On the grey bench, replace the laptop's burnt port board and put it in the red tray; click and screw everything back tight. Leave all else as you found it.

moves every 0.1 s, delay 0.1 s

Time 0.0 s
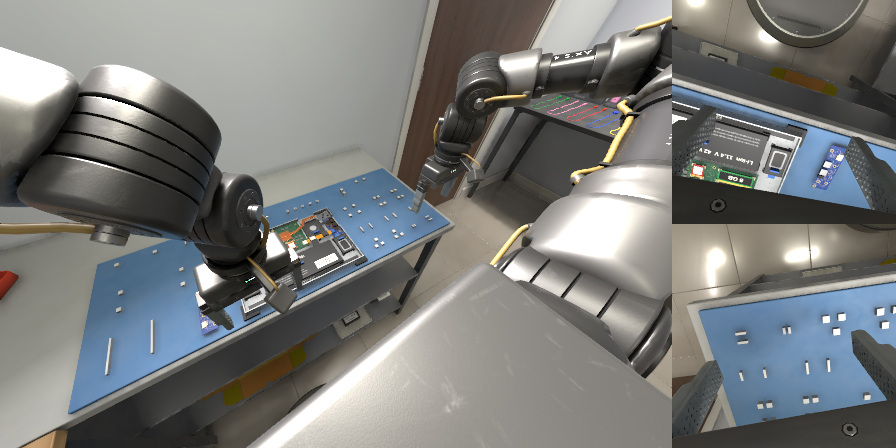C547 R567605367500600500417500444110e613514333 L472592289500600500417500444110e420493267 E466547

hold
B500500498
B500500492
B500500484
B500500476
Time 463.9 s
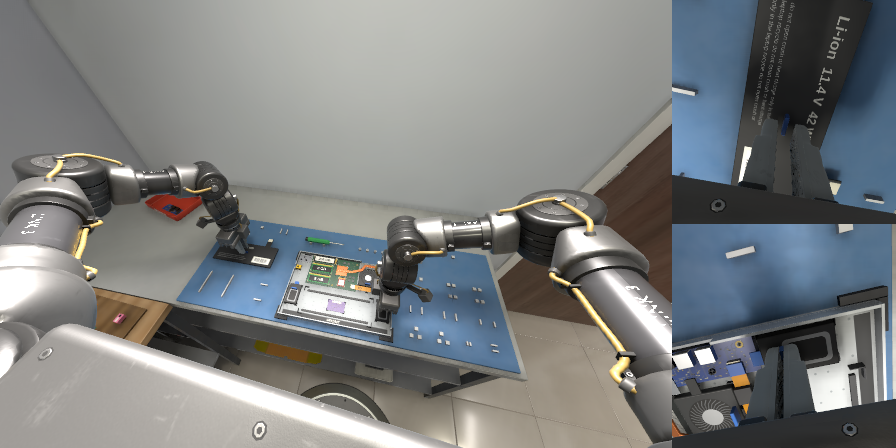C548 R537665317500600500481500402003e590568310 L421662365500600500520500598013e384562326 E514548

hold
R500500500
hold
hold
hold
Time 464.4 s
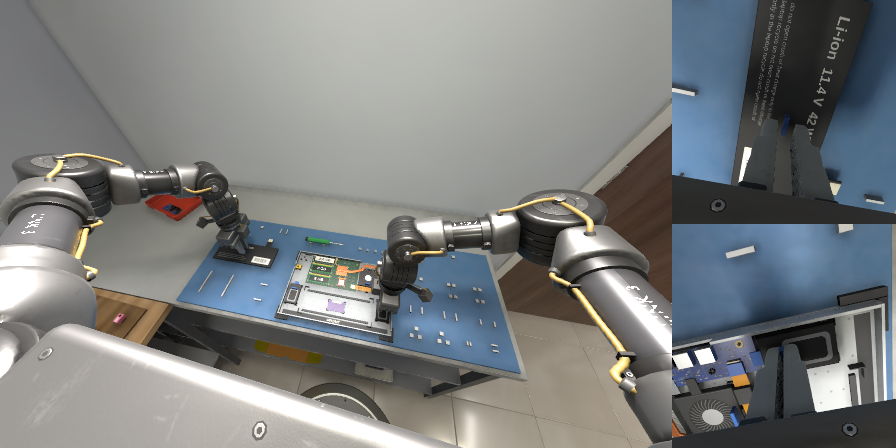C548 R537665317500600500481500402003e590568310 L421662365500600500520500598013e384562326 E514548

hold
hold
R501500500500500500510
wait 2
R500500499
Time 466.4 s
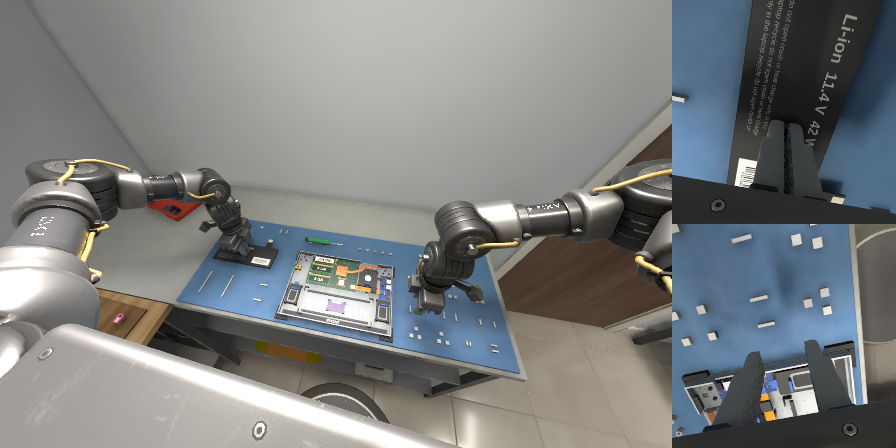C548 R561647309500600500481500402050e616549300 L421667365500600500520500598003e386565327 E514548

R531488490
R521492493
R513495496
R506498498
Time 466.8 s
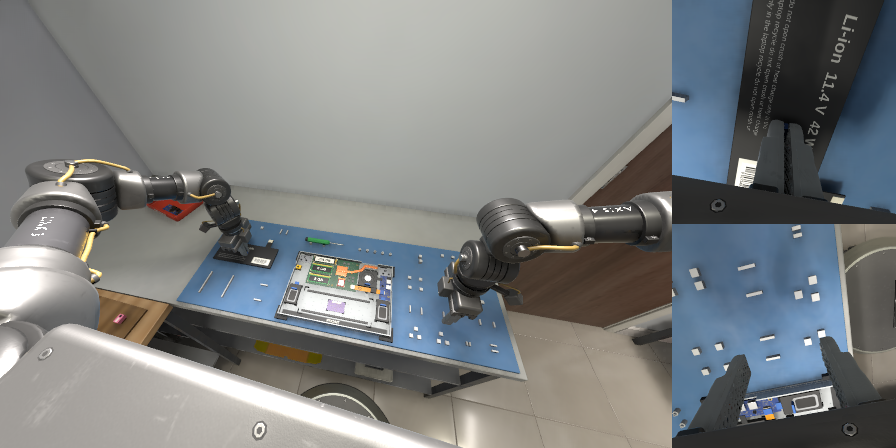C548 R572642306500600500481500402060e624546294 L420667365500600500520500598003e385565327 E514548

R502499499
hold
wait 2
L500494500
L500488500
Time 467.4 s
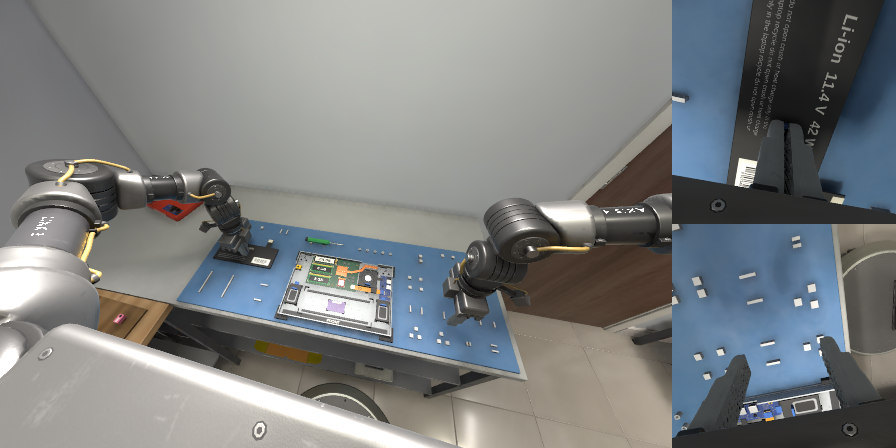C548 R573642305500600499481500402060e626546293 L420667365500600500520500598003e386565327 E514548

L504477499
L509471494
L524477486
L538489478
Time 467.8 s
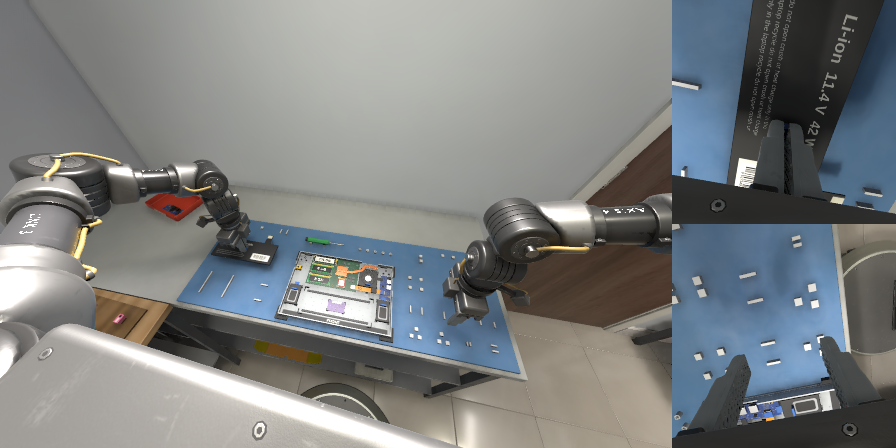C548 R573642305500600499481499402060e626546293 L422659364500600500520500598003e384561326 E514548

L545496474
L546498473e522503514
L546500472e525503515
L546500472e529504516
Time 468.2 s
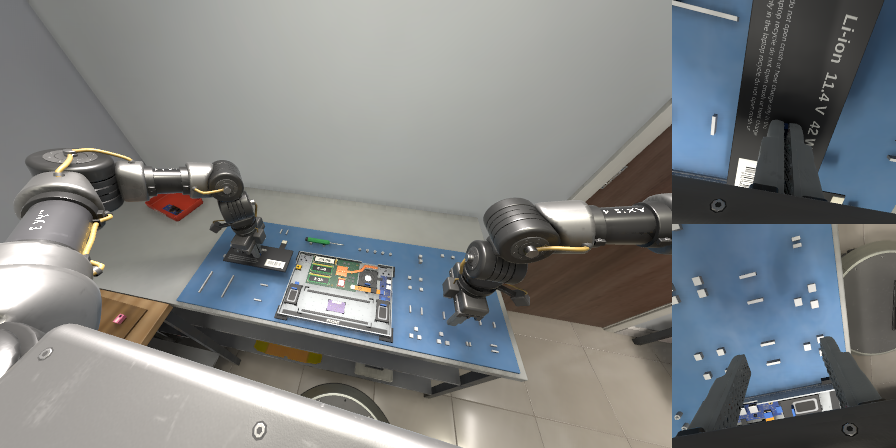C548 R573642305500600499481499402060e626546293 L439656354500600500520500598003e390561330 E514548

L546499472e532504516
R500500500 L547499473e539497518
L547499472e545495518
L547499472e547498516
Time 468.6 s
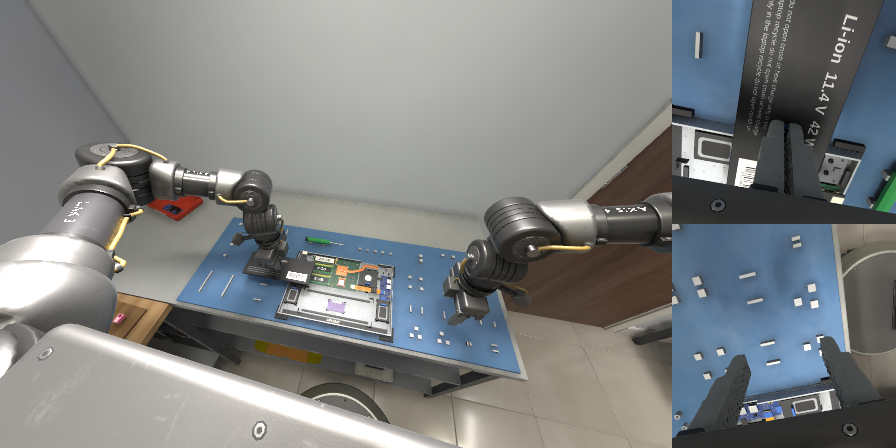C548 R573641305500600499481500402060e626546293 L458656342500600500520500598003e404562337 E514548

L546500472e551496514
L545499473e553497511
L546499473e553500508
L546499472e554504504
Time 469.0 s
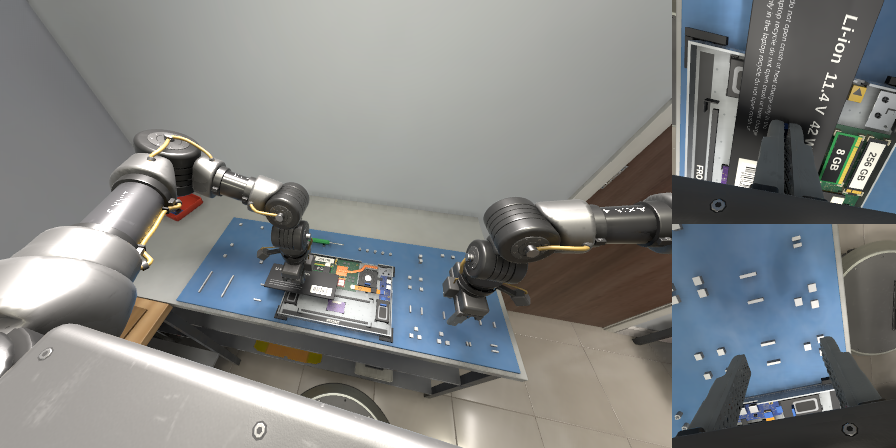C548 R573641305500600499481500402060e626546293 L480656330500600500520500598003e430561344 E514548

L545499473e556499501
L541500475e555494498
L530506482e539500497
L519513488e525509496
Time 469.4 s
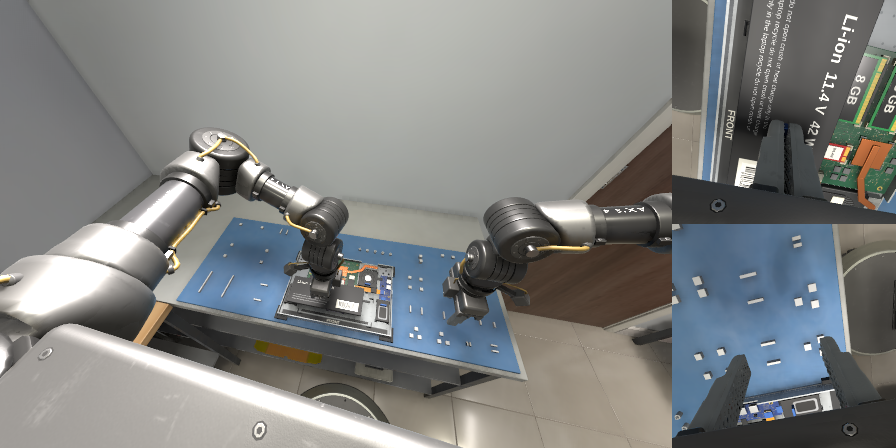C548 R573642305500600499481500402060e626546293 L496656320500600500520500598003e448560344 E514548

L508515494
L502512499
L499507501
hold
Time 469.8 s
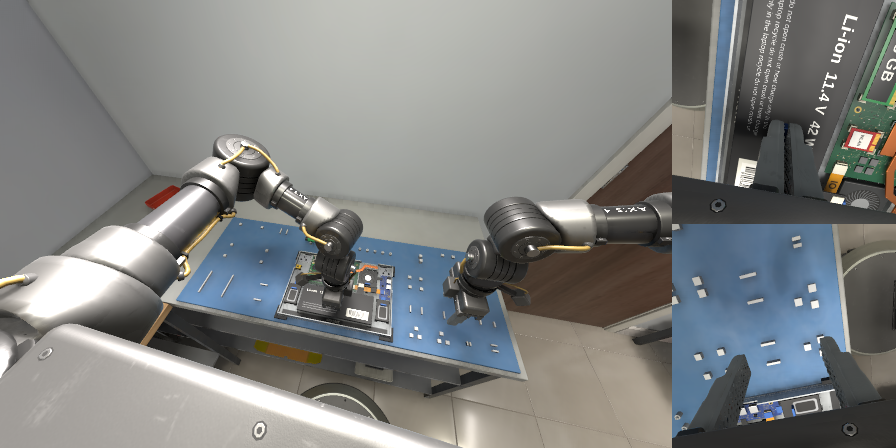C548 R573641305500600499481499402060e626546293 L502661317500600500520500598003e454564343 E514548

hold
hold
hold
hold
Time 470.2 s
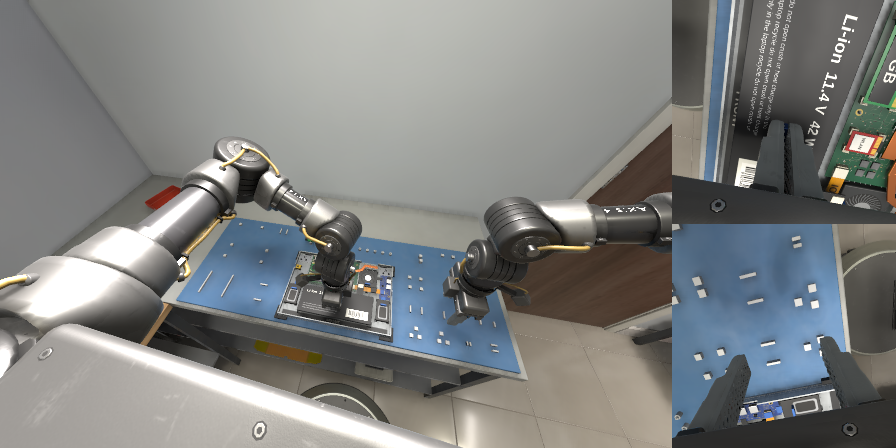C548 R573641305500600499481500402060e626546293 L501662317500600500520500598003e454564343 E514548

L501501500
L502503500
L501504500
L500503500
L500504500
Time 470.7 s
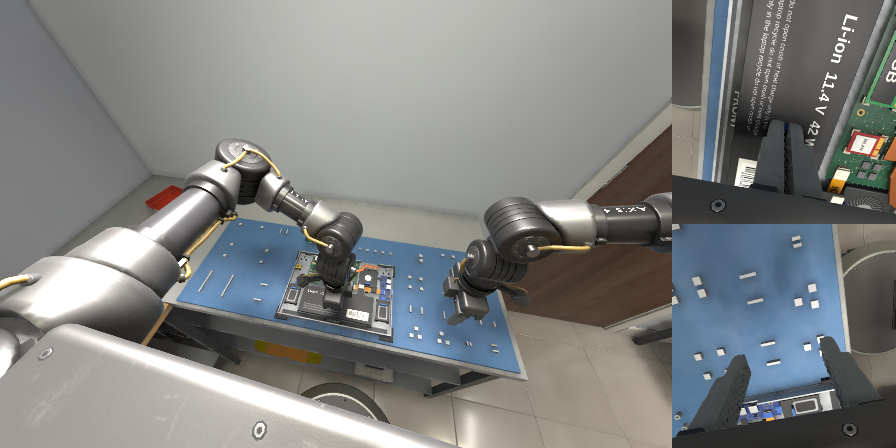C548 R573641305500600499481500402060e626546293 L502663317500600500520500598003e454565343 E514548

L500504500
L500504500
L500504500
hold
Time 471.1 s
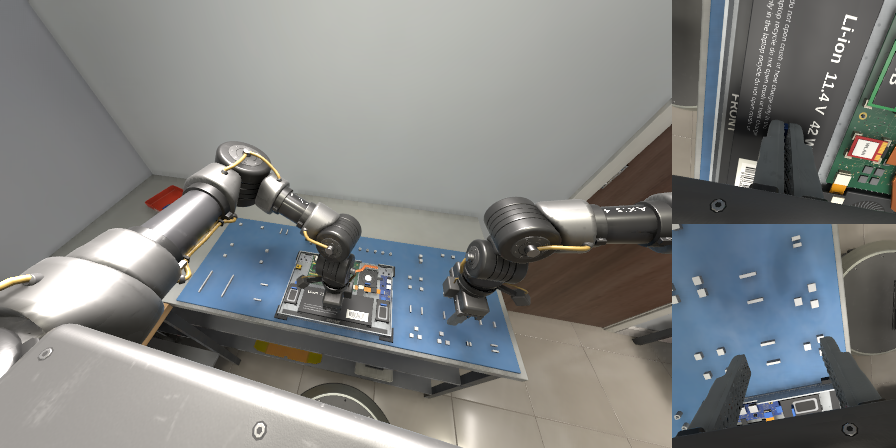C548 R573641305500600500481500402060e626546293 L502665317500600500520500598003e454567343 E514548

L500499500
hold
hold
hold
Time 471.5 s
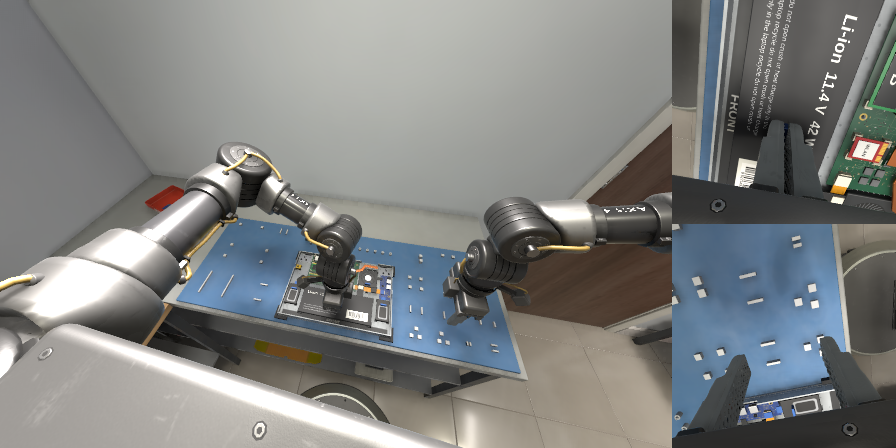C548 R573641305500600499481499402060e626546293 L502665317500600500520500598003e454567342 E514548

hold
hold
L500498499
L500497499
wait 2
